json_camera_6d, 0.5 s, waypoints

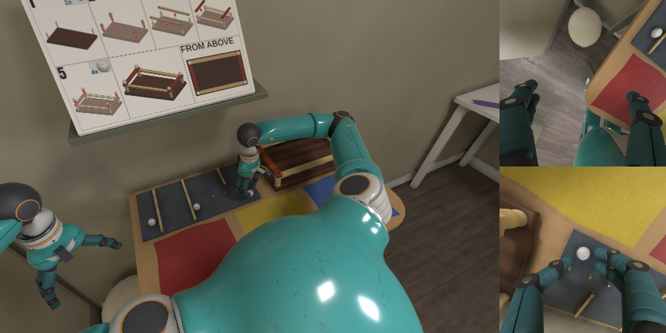R 1 74 893, 1 71 71, -59 58 -57, 31, tips 0 -25 146, 12 24 147, -12 23 146. L -360 228 550, 3 72 70, 60 -57 56, 126, tips 0 75 145, 12 -74 147, -12 -74 147. Base. Camera 719, -3 -72 -69
{"right": {"position": [0.001, 0.074, 0.893], "rotation": [0.810, 0.408, -0.421, -0.586, 0.579, -0.566], "gripper": 0.031, "thumb": [0.000, -0.025, 0.146], "index": [0.012, 0.024, 0.147], "middle": [-0.012, 0.023, 0.146]}, "left": {"position": [-0.360, 0.228, 0.550], "rotation": [-0.800, -0.401, 0.447, 0.599, -0.572, 0.560], "gripper": 0.126, "thumb": [0.000, 0.075, 0.145], "index": [0.012, -0.074, 0.147], "middle": [-0.012, -0.074, 0.147]}, "base": [0.000, 0.000, 0.000]}

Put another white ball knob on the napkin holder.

{"right": {"position": [0.002, 0.090, 0.910], "rotation": [0.810, 0.408, -0.422, -0.586, 0.579, -0.567], "gripper": 0.031, "thumb": [0.000, -0.025, 0.146], "index": [0.012, 0.024, 0.147], "middle": [-0.012, 0.023, 0.146]}, "left": {"position": [-0.360, 0.228, 0.550], "rotation": [-0.800, -0.401, 0.447, 0.599, -0.572, 0.560], "gripper": 0.126, "thumb": [0.000, 0.075, 0.145], "index": [0.012, -0.074, 0.147], "middle": [-0.012, -0.074, 0.147]}, "base": [0.000, 0.000, 0.001]}
